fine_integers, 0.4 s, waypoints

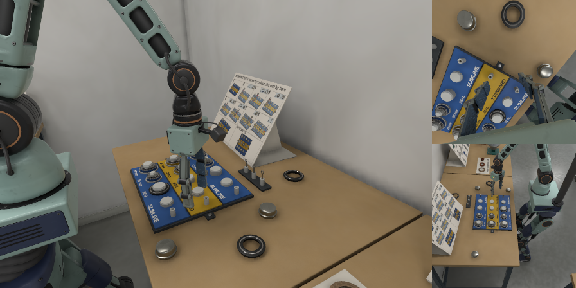R 367 -71 71, 0 1 -100, -71 -70 0, 78. Base. Camera 188 -591 435, 39 83 -40, 89 -45 -6
36701,-7150,7063,-28922,12101,43,7789,0,0,0

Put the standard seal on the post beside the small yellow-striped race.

42434,-22200,5198,-29001,12134,-35,7790,8,2,-1
